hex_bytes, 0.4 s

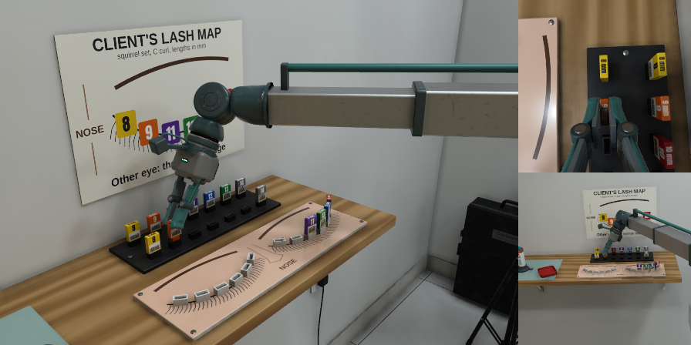R -160 404 777, -35 86 -37, -73 0 68, 8. Camera 461, 0 37 93, 100 1 0

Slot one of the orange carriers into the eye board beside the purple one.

67459A5C770F7FD9A0FFF
